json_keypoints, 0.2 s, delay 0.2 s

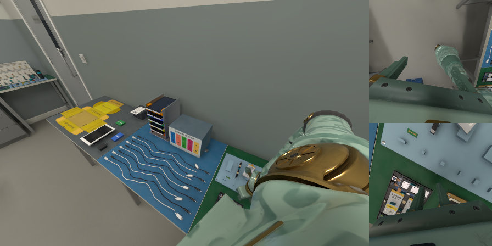R 99 -460 951, 9 -6 -99, -49 -87 1, 30. L 299 398 1288, 0 0 -100, 0 -100 0, 110. Base. Camera 81 -53 1656, 62 -48 -62, -62 -79 0
{"right": {"points": [87.7, -452.2, 1069.8, 111.2, -438.0, 950.3, 86.5, -481.7, 950.8]}, "left": {"points": [299.1, 398.4, 1408.1, 298.8, 333.1, 1288.3, 298.7, 463.1, 1287.9]}, "base": [0.0, 0.0, 0.000]}

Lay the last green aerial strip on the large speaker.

{"right": {"points": [183.5, -494.4, 1069.4, 205.9, -485.2, 949.2, 163.4, -511.8, 949.7]}, "left": {"points": [299.2, 398.5, 1408.0, 298.8, 333.1, 1288.2, 298.8, 463.1, 1287.8]}}
